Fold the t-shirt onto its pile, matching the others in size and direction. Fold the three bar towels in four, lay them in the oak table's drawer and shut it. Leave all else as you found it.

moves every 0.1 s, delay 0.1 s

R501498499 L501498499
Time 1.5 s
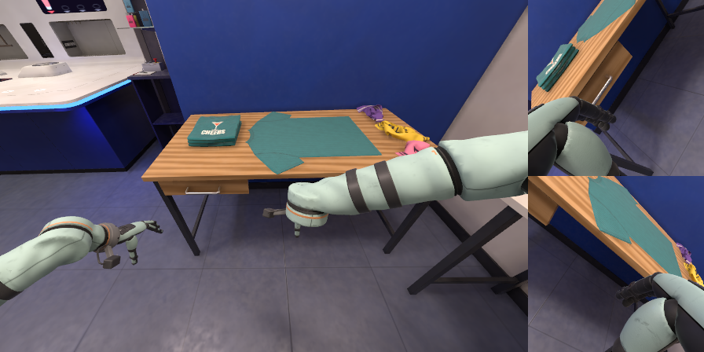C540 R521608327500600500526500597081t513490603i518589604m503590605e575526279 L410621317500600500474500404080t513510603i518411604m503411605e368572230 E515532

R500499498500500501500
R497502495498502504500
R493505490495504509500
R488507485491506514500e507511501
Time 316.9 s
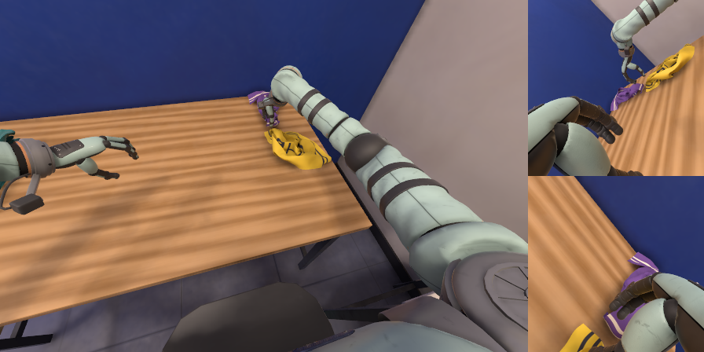C553 R508607393502600495467505594044t512511604i518568605m503568605e559568314 L423581313520594528446534423044t512489604i518433605m503433605e371568221 E485545

R501508503500507500500
R501513504500509500500
R502516504500509500500
R502519502500508500500
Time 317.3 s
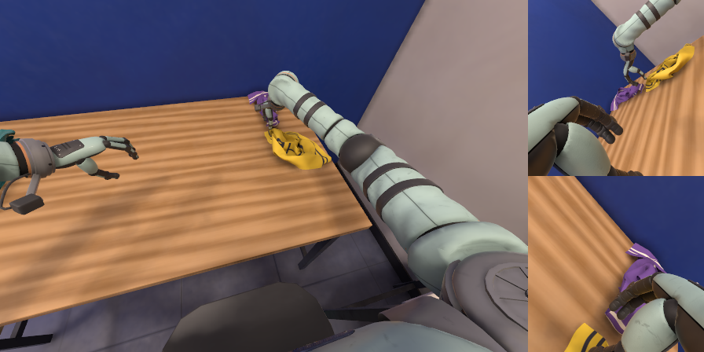C553 R508613396501600495479506598044t512511604i518568605m503568605e555569314 L423581313520594528446534423044t512489604i518433605m503433605e371568221 E485545

R501521500501506500500
R501521499501503500500 L501498499
R501517499
R501510498
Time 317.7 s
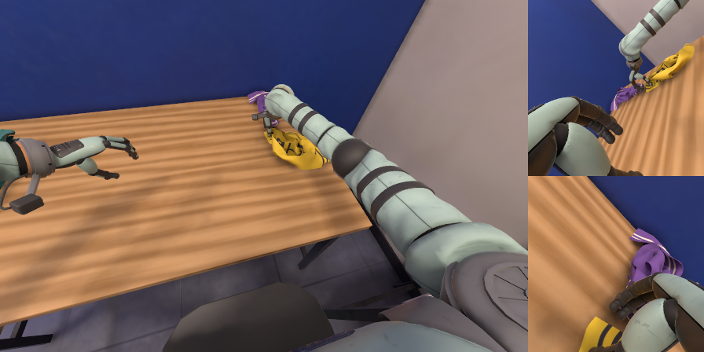C553 R508622396501600495484505599044t512511604i518568605m503568605e552572313 L423581313520594528446534423044t512489604i518433605m503433605e371568221 E485545

R501504498t500502500i500498500m500498500
R501500498t501506500i500496500
R502499497t501513498i500492499m500496499
R502499496t501519496i500488498m501493498
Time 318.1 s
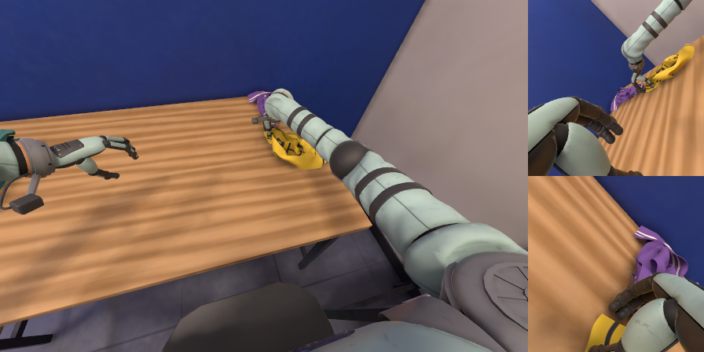C553 R508624396501600495484505599036t513516604i518564605m503566605e552573312 L423581313520594528446534423044t512489604i518433605m503433605e371568221 E485545

Rt501517496i500489498m501493498
R501498497t501514496i500490498m500492499
R501497496t501511497i500491498m500493499
R501498496t501508498m500494500
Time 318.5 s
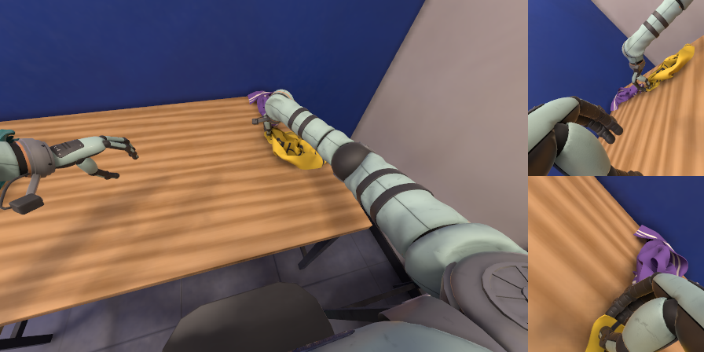C553 R508624395501600495484505599007t514535600i518551603m503557603e553573312 L423581313520594528446534423044t512489604i518433605m503433605e371568221 E485545

R502498497t500503500i500496500m500496500
R502498497t498486505i500507503m500502502
R501498497t499491504i500505502m500502501
R501498497t500501501i500498500m500498500
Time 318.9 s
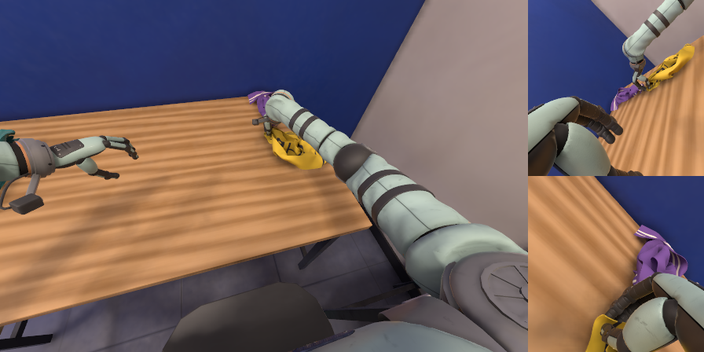C553 R508624394501600495484505599013t513529603i518553604m504556604e554574312 L423581313520594528446534423044t512489604i518433605m503433605e371568221 E485545

R502498496t501516495i499490497m500494499
Rt502518493i499489496m500494498
R501498497i500491497m500495498
R501498496t501510496m500496499
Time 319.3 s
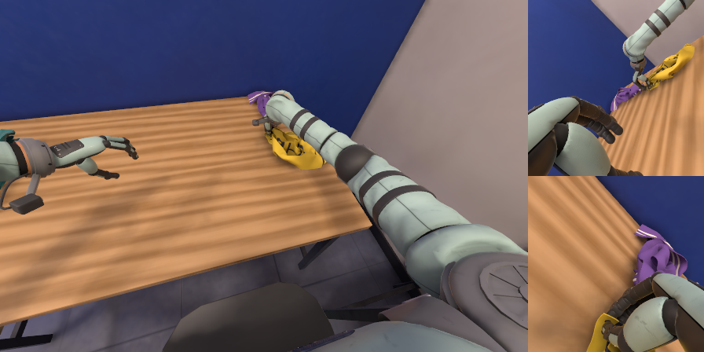C553 R509624393501600495484505599000t513539600i517548603m504550603e555575312 L423581313520594528446534423044t512489604i518433605m503433605e370568221 E485545

hold
R501498497i499492497
Rt502509496i499491497m500497499
hold
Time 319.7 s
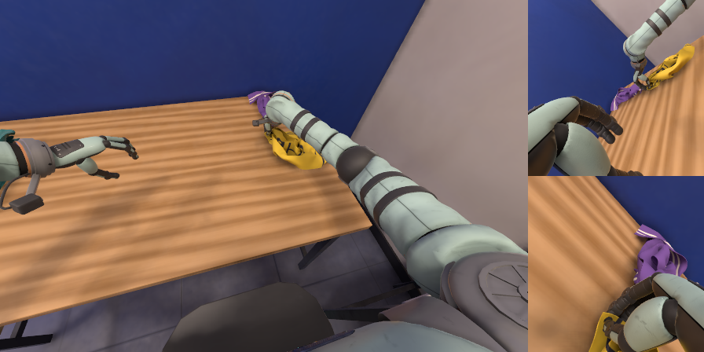C553 R509623393501600495484505599000t513540600i518547604m503548603e556575311 L423581313520594528446534423044t512489604i518433605m503433605e371568221 E485545

R501499499
Rt502510496i499490497
Ri499490496m500497499
hold
Rt502511495m500496499
Ri499490496
hold
Ri498489496
R502498499t501511495
Rm501497499
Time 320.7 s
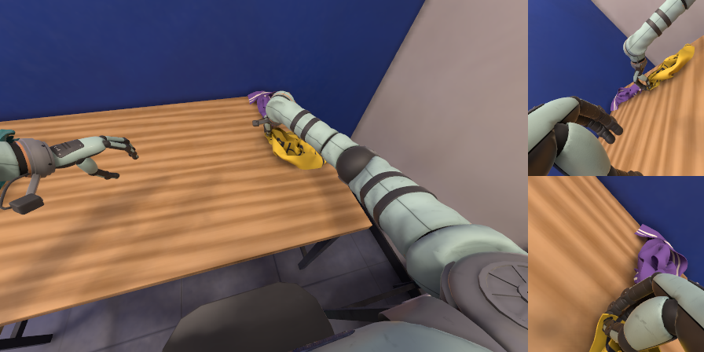C553 R509624393501600495484505599000t513540601i518547604m503546603e556575311 L423581313520594528446534423044t512489604i518433605m503433605e371568221 E485545

Rt502512495
Ri500488495
hold
R501494497m500496499
R500486494501499500500t501512494
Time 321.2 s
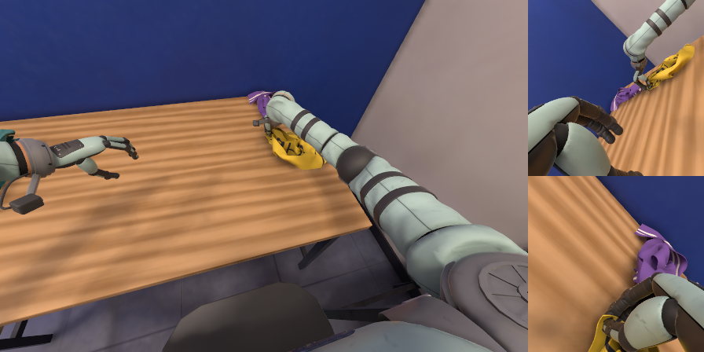C553 R509623393501600495484505599000t514541602i519547605m504547604e557575311 L423581313520594528446534423044t512489604i518433605m503433605e371568221 E485545

R499479493501497501500
R498476492501496501500
R497474491502496500500
R497472491502496500500
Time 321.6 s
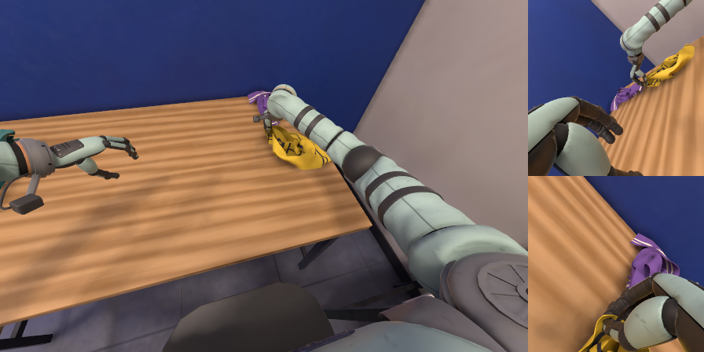C553 R508615390501600497480503598000t514541602i519547605m503546604e562574312 L423581313520594528446534423044t512489604i518433605m503433605e370568221 E485545

R496470489502496501500
R496468488502496501500
R495467487503496501500
R495465487504496502500
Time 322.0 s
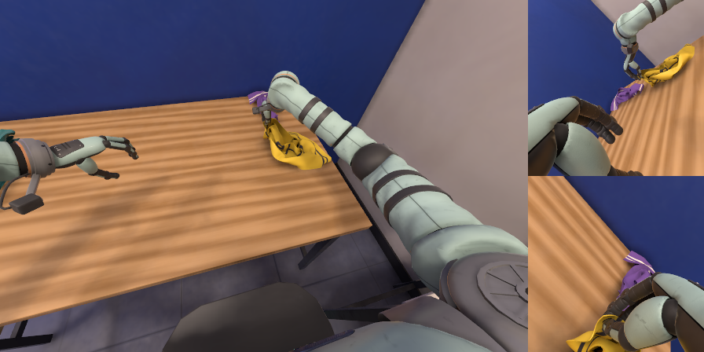C553 R506602386500600501474499596000t514541602i519547605m503546604e566572312 L423581313520594528446534423044t512489604i518433605m503433605e371568221 E485545

R494465485505495502500
R494464483505495502500t501513494e509490502
R493463482505495503500
R492462482505495503500i498488495m500496498
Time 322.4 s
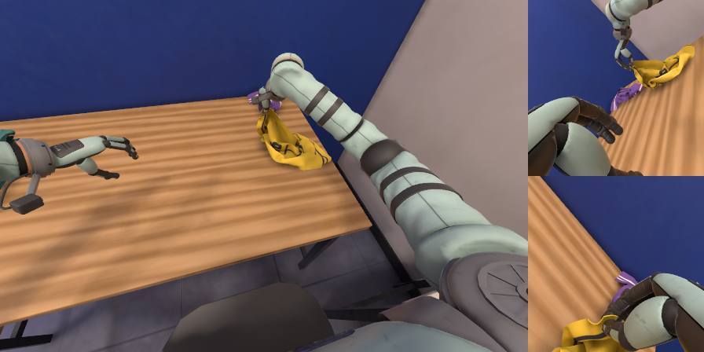C553 R503586379497599510467490594000t514541602i519547605m503546604e570569313 L423581313520594528446534423044t512489604i518433605m503433605e370568221 E485545

R492462482505495502500i498487495
R491461482506495502500
R491461483506495502500
R492460484505494502500m501496498
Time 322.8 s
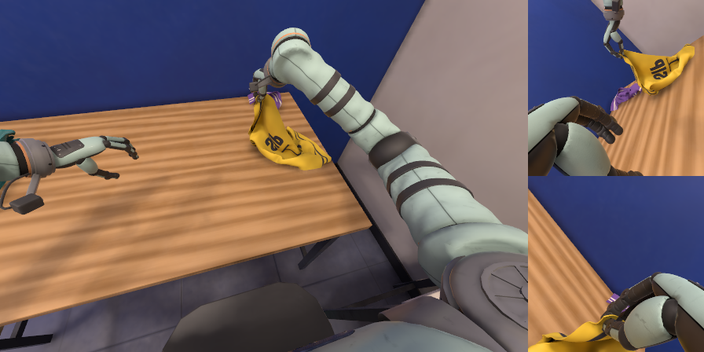C553 R498570372492598518461480590000t514541602i519547605m503545604e571563314 L423581313520594528446534423044t512489604i518433605m503433605e370568221 E485545

R492460485505494503500
R492460486506495504500
R492460487506495504500
R492460488506494504500
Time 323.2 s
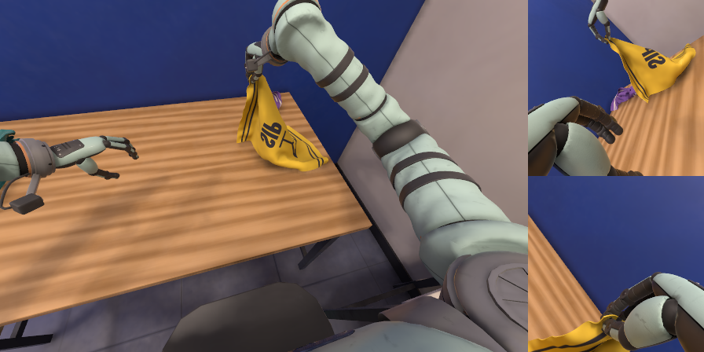C553 R494552366486596526454470584000t514541602i519546605m504545604e570557316 L423581313520594528446534423044t512489604i518433605m503433605e370568221 E485545

R492461488506494504500
R493461488505494504500
R493462489505494504500
R493464490506495504500
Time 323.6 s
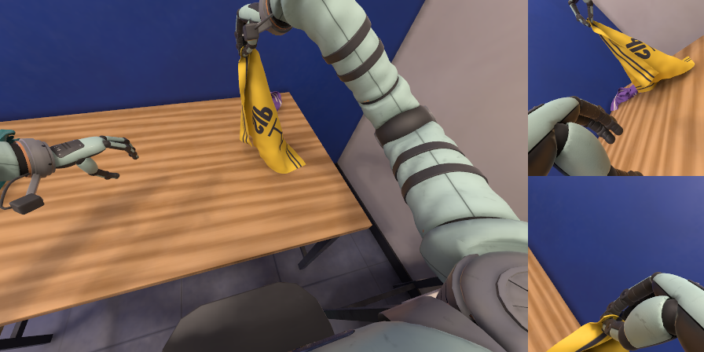C553 R490536361478592532449461577000t514541602i519546605m504545604e568549317 L423581313520594528446534423044t512489604i518433605m503433605e371568221 E485545

R493465491505495504500
R493465491505495504500
R494467492505495504500
R495469492505496504500
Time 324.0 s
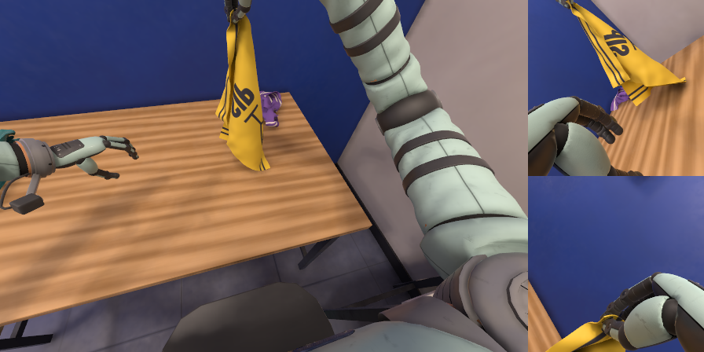C553 R486520358470588537446452569000t514541602i519546605m504545604e565543317 L423581313520594528446534423044t512489604i518433605m503433605e371568221 E485545

R495471493504496504500
R495473494504496503500
R496476495504497502500
R497478496503497502500
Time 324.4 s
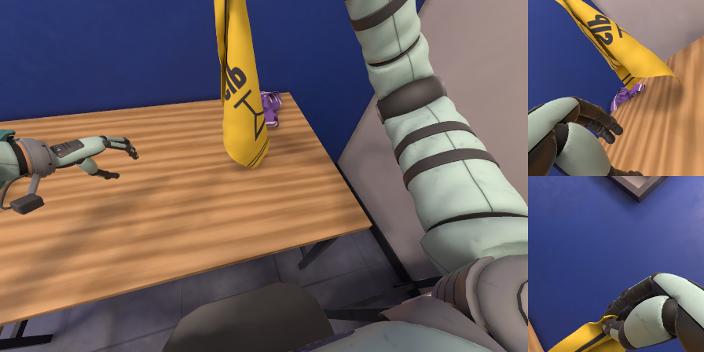C553 R483508356464584541444446563000t514541602i519546605m504545604e562537318 L423581313520594528446534423044t512489604i518433605m503433605e371568221 E485545

R498483496503498502500e492497500
hold
hold
hold
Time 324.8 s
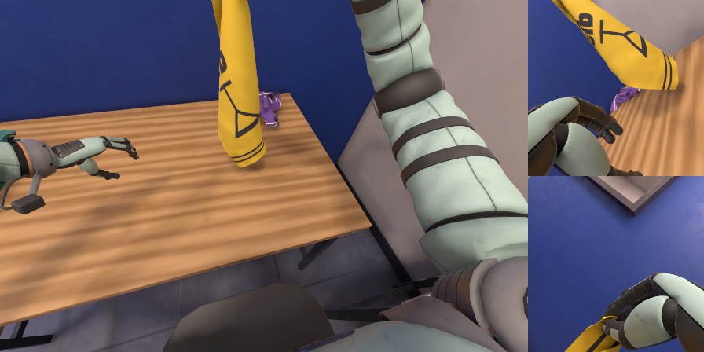C553 R482504355462582542444443560000t514541602i519546605m504545604e560537318 L423581314520594528446534423044t512489604i518433605m503433605e371568221 E485545

hold
R501498499
hold
hold
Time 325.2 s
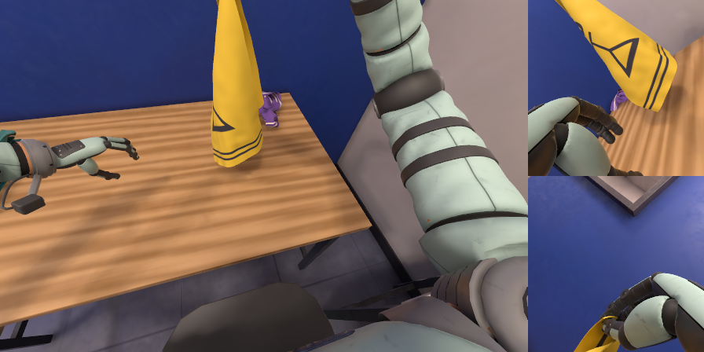C553 R482504355462582542444443560000t514541602i519546605m504545604e560536318 L423581314520594528446534423044t512489604i518433605m503433605e371568221 E485545

hold
hold
hold
hold
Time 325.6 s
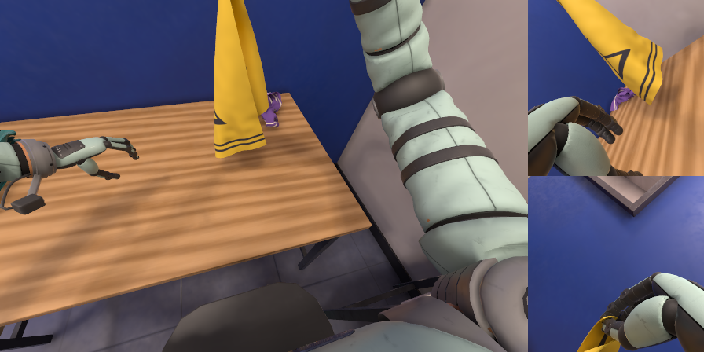C553 R482504355462582542444443560000t514541602i519546605m504545604e560536318 L423581314520594528446534423044t512489604i518433605m503433605e371568221 E485545

hold
hold
hold
hold
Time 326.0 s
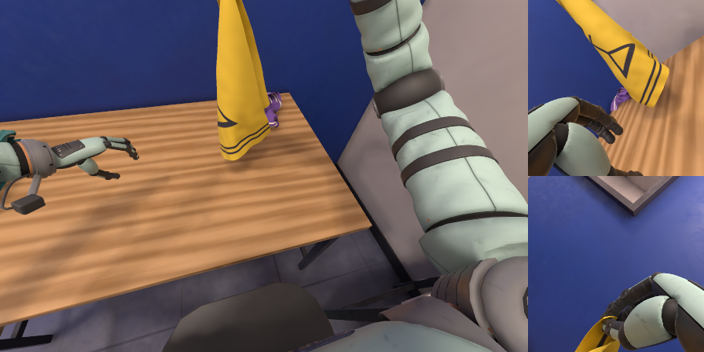C553 R482504355462582542444443560000t514541602i519546605m504545604e560536318 L423581314520594528446534423044t512489604i518433605m503433605e371568221 E485545

hold
hold
hold
hold
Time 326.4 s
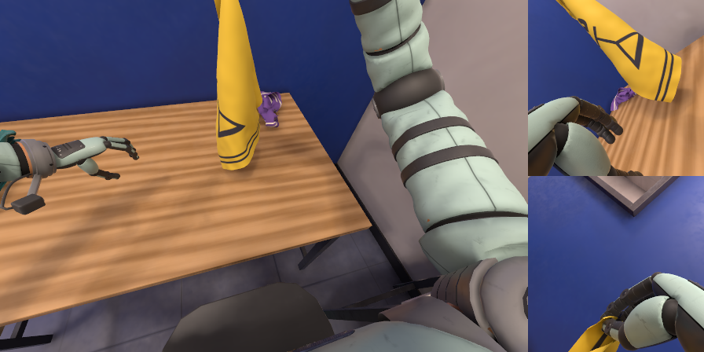C553 R482504355462582542444443560000t514541602i519546605m504545604e560536318 L423581314520594528446534423044t512489604i518433605m503433605e371568221 E485545

hold
hold
hold
hold
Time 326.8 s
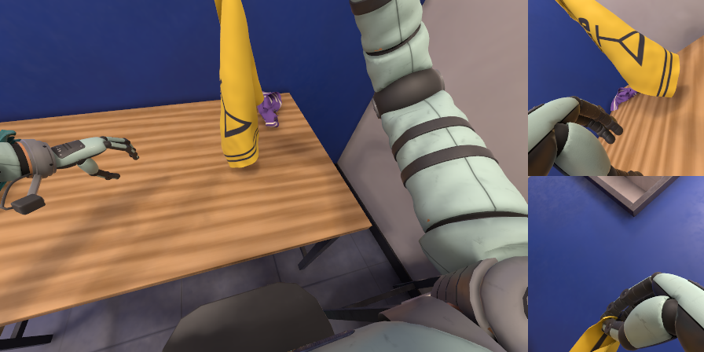C553 R482504355462582542444443560000t514541602i519546605m504545604e560536318 L423581314520594528446534423044t512489604i518433605m503433605e371568221 E485545

hold
hold
hold
hold
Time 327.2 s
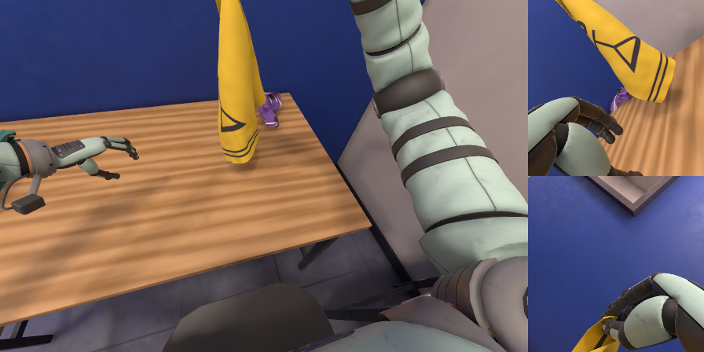C553 R482504355462582542444443560000t514541602i519546605m504545604e560536318 L423581314520594528446534423044t512489604i518433605m503433605e371568221 E485545

hold
hold
hold
hold
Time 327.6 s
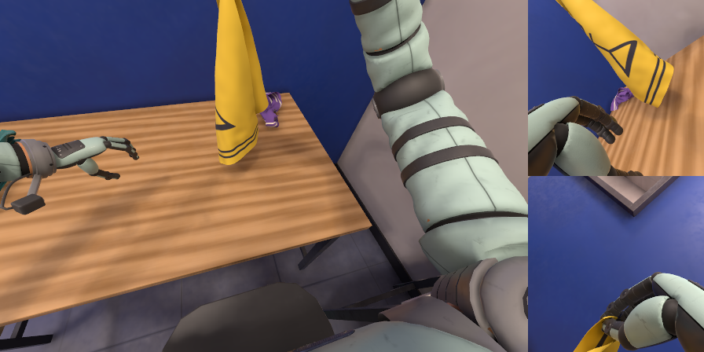C553 R482504355462582542444443560000t514541602i519546605m504545604e560536318 L423581314520594528446534423044t512489604i518433605m503433605e371568221 E485545

hold
hold
hold
hold
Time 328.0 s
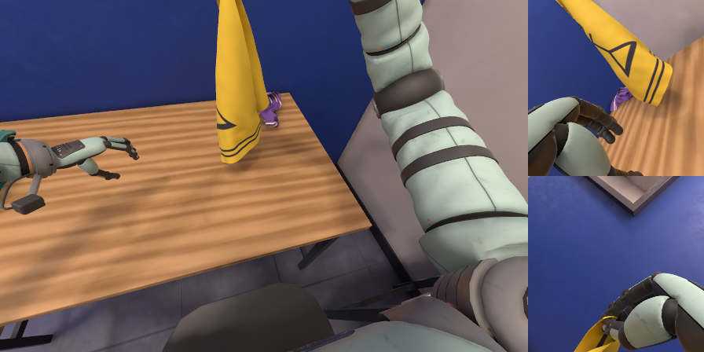C553 R482504355462582542444443560000t514541602i519546605m504545604e560536318 L423581314520594528446534423044t512489604i518433605m503433605e371568221 E485545

hold
hold
hold
hold
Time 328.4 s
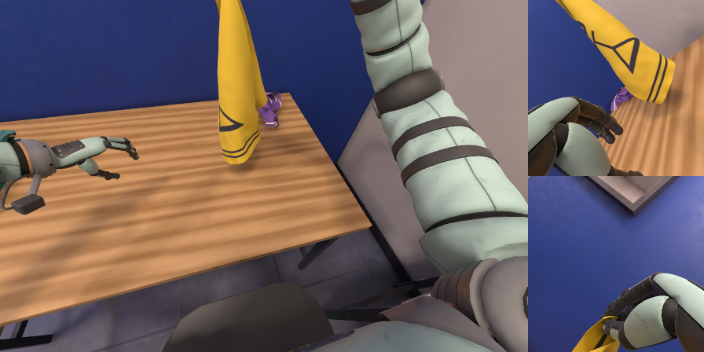C553 R482504355462582542444443560000t514541602i519546605m504545604e560536318 L423581314520594528446534423044t512489604i518433605m503433605e371568221 E485545

hold
hold
hold
hold
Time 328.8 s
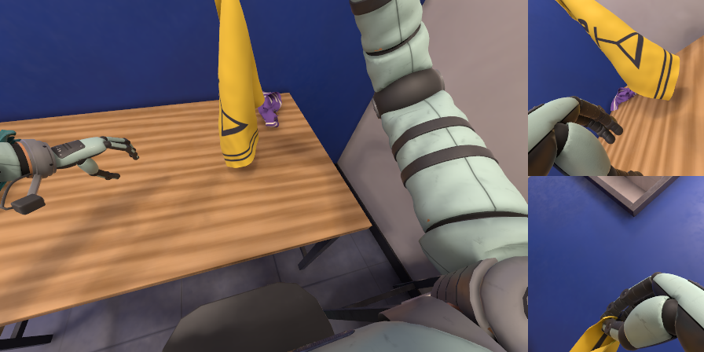C553 R482504355462582542444443560000t514541602i519546605m504545604e560536318 L423581314520594528446534423044t512489604i518433605m503433605e371568221 E485545

hold
hold
hold
hold
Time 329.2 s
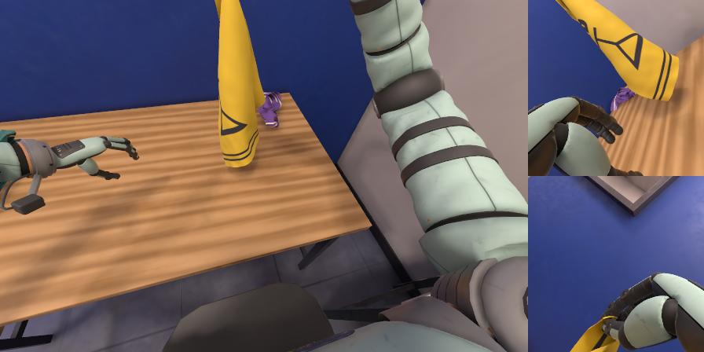C553 R482504355462582542444443560000t514541602i519546605m504545604e560536318 L423581314520594528446534423044t512489604i518433605m503433605e371568221 E485545

hold
hold
hold
hold
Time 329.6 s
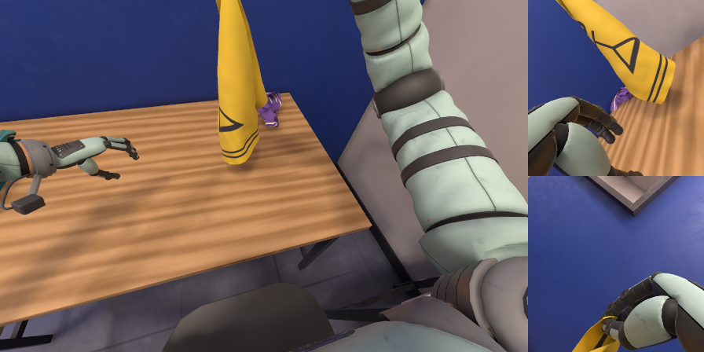C553 R482504355462582542444443560000t514541602i519546605m504545604e560536318 L423581314520594528446534423044t512489604i518433605m503433605e371568221 E485545

hold
hold
hold
hold
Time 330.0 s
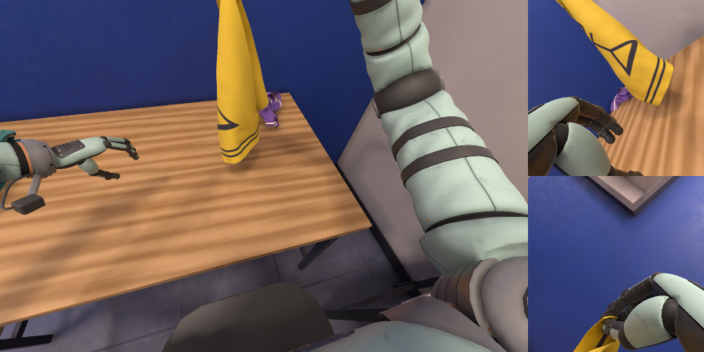C553 R482504355462582542444443560000t514541602i519546605m504545604e560536318 L423581314520594528446534423044t512489604i518433605m503433605e371568221 E485545

hold
hold
hold
hold
